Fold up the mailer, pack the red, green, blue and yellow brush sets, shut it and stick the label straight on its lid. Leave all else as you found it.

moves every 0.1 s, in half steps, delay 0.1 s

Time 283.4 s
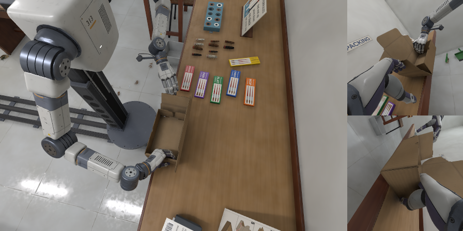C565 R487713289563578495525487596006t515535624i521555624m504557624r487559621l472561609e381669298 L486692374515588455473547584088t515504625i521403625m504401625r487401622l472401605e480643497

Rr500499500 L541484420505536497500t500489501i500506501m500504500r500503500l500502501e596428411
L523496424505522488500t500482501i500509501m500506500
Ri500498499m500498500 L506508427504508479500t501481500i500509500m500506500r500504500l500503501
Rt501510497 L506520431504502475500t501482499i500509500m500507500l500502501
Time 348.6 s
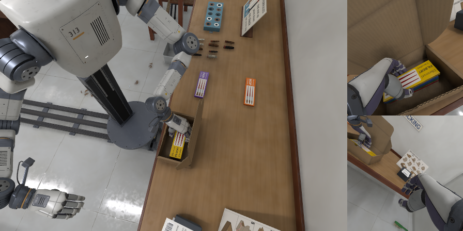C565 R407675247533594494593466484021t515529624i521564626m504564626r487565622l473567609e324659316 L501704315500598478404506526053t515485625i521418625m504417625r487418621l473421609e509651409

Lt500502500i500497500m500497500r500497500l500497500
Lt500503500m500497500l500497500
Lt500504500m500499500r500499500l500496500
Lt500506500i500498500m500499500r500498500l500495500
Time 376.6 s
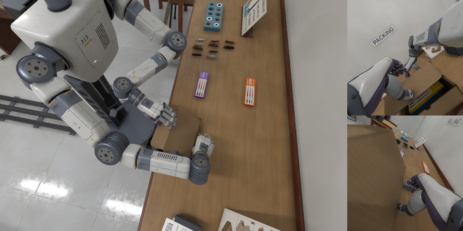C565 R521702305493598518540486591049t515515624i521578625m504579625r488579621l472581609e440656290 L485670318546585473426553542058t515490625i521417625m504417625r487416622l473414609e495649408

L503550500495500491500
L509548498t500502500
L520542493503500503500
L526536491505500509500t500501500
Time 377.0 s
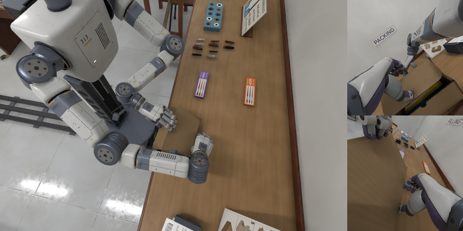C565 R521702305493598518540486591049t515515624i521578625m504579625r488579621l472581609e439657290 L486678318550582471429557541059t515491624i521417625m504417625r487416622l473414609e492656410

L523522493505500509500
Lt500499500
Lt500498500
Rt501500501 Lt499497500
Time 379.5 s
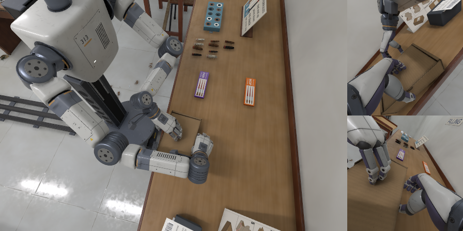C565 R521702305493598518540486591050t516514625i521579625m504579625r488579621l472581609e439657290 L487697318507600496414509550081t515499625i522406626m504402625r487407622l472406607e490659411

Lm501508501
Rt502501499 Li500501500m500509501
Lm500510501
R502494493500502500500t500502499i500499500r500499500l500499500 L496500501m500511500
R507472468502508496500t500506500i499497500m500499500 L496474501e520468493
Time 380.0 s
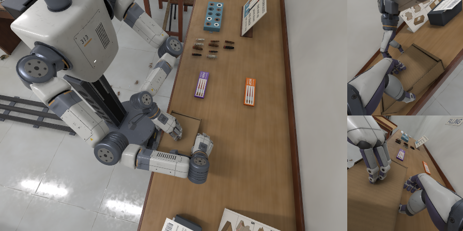C565 R521702305493598518540486591049t516515624i521579625m504579625r488579621l472581609e439657290 L487697318507600496413508549079t515499625i521407626m504403625r487407622l472406607e490659411

R507448441503516492500t500510499i499494499m500497499r500498500l500498500 L501446504501504502500t500497500i500503500r501502500l500502501e531452497
R495436417505522490500t500515498i500492499m501495499 L516436518499512498500t501492500i500505500m500499500e540454521
R474436409505526488500t500509499r500497500l500498500 L524450537499522498500t501483500i500509500m500500501r500505500l500504501e540470553
R453444409507530486500t499494501i500502501m500499501r500498500 L533468551499528498500t500499500i500501500m500501500l500503501e541478575
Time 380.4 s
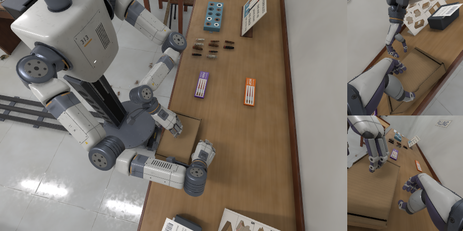C565 R521693293500598521549482585031t516527623i521572625m504575624r488577621l472579609e437654285 L489689320507600496416508554068t515494625i521411626m504411625r488408622l472407608e495653412

R437454415508532485500t499492502i500502501m500502501r500497500l500497500 L534478552497530500500t500493500i500505500m500507500r500505500l500504501e538482584
R421464418510534484500t499493501m500499501e375524447 L537484552497530497500t499504500i500501500m500503500e533484588
R412472423508536482500t500499500m500499500r500497500l500497500 L536486551497528497500t500499500i500504500m500503500r500504500l500504500e528482587
R408476424507536483500t500505500i500497500 L536486551497528497500t500496500i500503500m500502500r500503500l500503500
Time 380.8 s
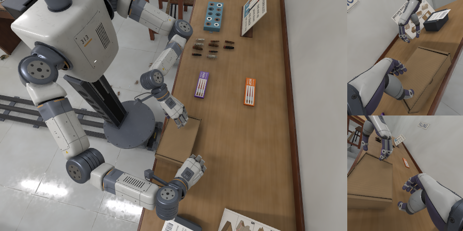C565 R509684277515596524563472572038t515521624i521573625m504575625r488574621l472576609e418658275 L496684330507599493428510569059t515489625i521416626m504416625r488414622l472412609e502649427

R408478427507536483500t500503500i500497500m500496500r500497500l500497500 L536484554496530498500t500498500i500504500m500504500r500505500l500504500
R409478425508536482500t501508499i500495499m500497500 L537484555497530497500t500501500i500501500m500501500
R417480432508532485500t500499500i500499500m500497500 L535486549497526497500t500491498i500506499m500504499
R446486456505520490500t500507499i500496500 L521492530499516498500t500500499i500501500m500501500
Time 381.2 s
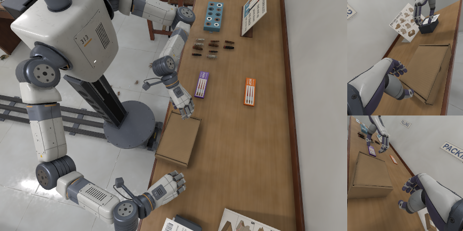C565 R492679263532592523575461553028t516527624i521569625m504571625r488571621l472573609e391660269 L503681340508599489443513581054t515487625i521419626m504419625r488419622l473417609e506645444

R477496480t499497500i500501500 Lt500493499i500504500m500503500
Ri500501500 Lt500504500i500498500m500499500
Rt500496501
Rt500498501 L502500499500500500500
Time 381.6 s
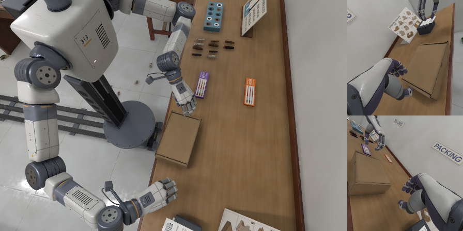C565 R487678258536591522577458548030t515525624i521569625m504570625r488571621l472573609e382660269 L504681343507599488447514584048t515484624i521421625m504420625r488419622l472417609e506643450

L500500500
R496500498500502497500t500501500r500499500l500499500
R488504486502510487500t500501500m500499500
R479508476503520473500t500502500m499500500l500498500
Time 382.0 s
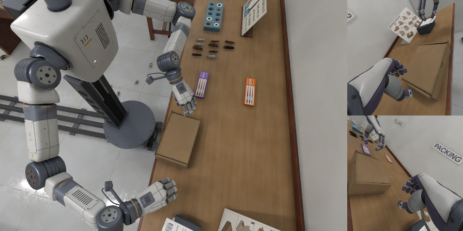C565 R487678258537590522577457548031t515524625i521570625m504570625r488570621l472573609e382660269 L504680343507599488447514584052t515486624i521420625m504419625r488419622l472417609e506643450

R470512468505524466500t501506499i500497500m500499500
R467512465504526465500t500502500i500499500m500500501r500499500
R470512465504526465500t500499500i500499500m500498500
R471512467504526465500t500499500m500499500r500498500l500499500
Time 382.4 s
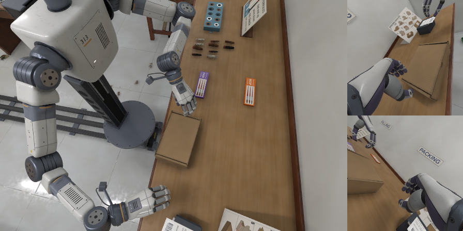C565 R482679252559579517572439534026t515528624i521568625m504570626r488569621l472571609e373667276 L504680343507599488447514584052t515486624i521420625m504419625r488419622l472417609e506644450

R473512468504526465500t500499500i500499500m500498500
R471512467504526465500t500501500m500499500l500499500
R471512467504526468500t500505499i500497499m500499499
R471512467505526466500t500501500i500499500m500499500r500499500l500499500
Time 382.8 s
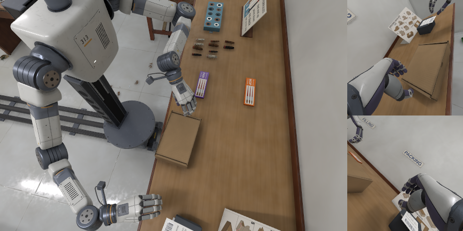C565 R478681245578562507560423521025t515527624i521567625m504568625r488568621l472570609e369678288 L504681343507599488447514584052t515486624i521420625m504419625r488419622l472417609e506644450

R474512467504524465500t500503499i500498500m500498500
R475514468504526465500t500498500i500502500m500501500l500498500
R475514468502526466500t500503500i500499500m500499500
R477518467505528469500t500498501i500501500m500500501r500499500
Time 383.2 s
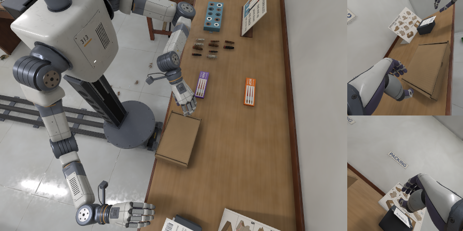C565 R473682238590543494543410509023t515529624i521566625m504567625r488567621l472569609e373687301 L504681343507599488447514584052t515486624i521420625m504419625r488419622l472417609e506644450

R480522465506530471500t500504499i500497499m500498499e541524547
R488528465509532479500t501511497i500493499m500496499
R502538469510532496500t500503499i500499500m500499499
R516546476515530514500t500504499i500499500m500498500
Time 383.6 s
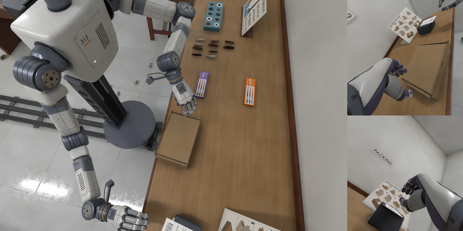C565 R469687231593528477529404498012t516536622i521562624m504564624r488566621l472568609e381692310 L504681343507599488447514584052t515486624i521420625m504419625r488419622l472417609e506643450

R525548483515524527500t499492502i500503501m500501501
R525544489515520529500
R518526493510512521500
hold
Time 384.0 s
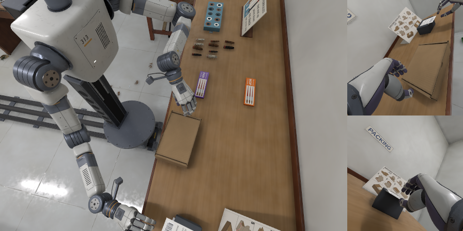C565 R474696227583545467542411484020t515530624i521564625m504565625r488566621l472568609e381693314 L504681343507599488447514584052t515486624i521420625m504419625r488419622l472417609e506643450

hold
hold
hold
Re485496489
Re472490480
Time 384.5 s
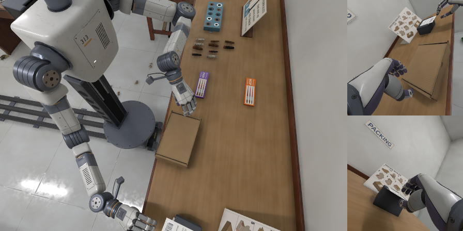C565 R474696227582547466543412482021t515529624i521564625m504565625r488566621l472568609e380693313 L504681343507599488447514584052t515486624i521420625m504419625r488419622l472417609e506643450

Re462486472
Re464486473
hold
Re484492487
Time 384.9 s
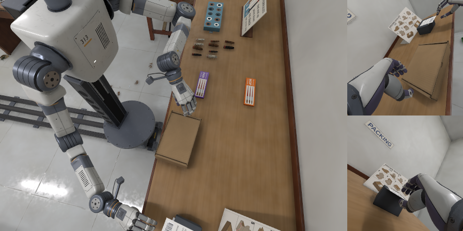C565 R474696227582547466543412482021t515529624i521564625m504565625r488566621l472568609e374691309 L504681343507599488447514584052t515486624i521420625m504419625r488419622l472417609e506644450

hold
hold
hold
R522506492
